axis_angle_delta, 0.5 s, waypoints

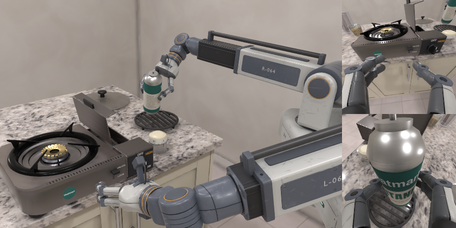R 595 -396 1059, 44 61 -66, 89 -40 23, 57, tips 0 -37 145, 12 36 146, -12 38 146. L 602 126 1010, 62 -70 -36, -77 -62 -13, 59, tips 0 39 146, 12 -38 146, -12 -38 147. Camera 440 711 1457, 7 -91 -40, -100 -8 2

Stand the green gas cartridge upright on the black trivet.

right position: -1.3 -2.7 -0.7; rotation: 0.83 0.11 -0.54 22.1; gripper: 4.3; thumb: 0.0 3.7 -1.3; index: 0.0 -3.1 -0.9; middle: 0.0 -3.1 -0.8
left position: 0.0 0.1 0.0; rotation: -0.45 -0.87 0.20 0.2; gripper: 6.0; thumb: 0.0 0.0 0.0; index: 0.0 0.0 0.0; middle: 0.0 0.0 0.0
